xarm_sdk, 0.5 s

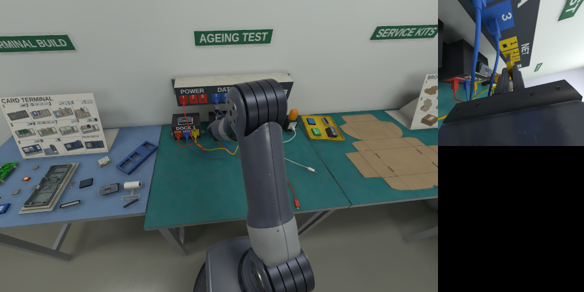R 661 -60 221, 70 -71 0, 1 2 100, 10. Base. Head -6 47. Camera 21 145 654, 68 -7 -73, -10 -99 0
arm.set_servo_cartesian([660.8, -60.2, 220.8, 89.8, 1.1, 44.7])
arm.set_gripper_position(81)
base.move(0.0, 0.0, 0.0)
head.move(-6.0, 47.0)

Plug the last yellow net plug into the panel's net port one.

arm.set_servo_cartesian([671.1, -60.6, 220.0, 90.1, 0.9, 45.0])
arm.set_gripper_position(0)
base.move(0.2, 0.0, 0.0)
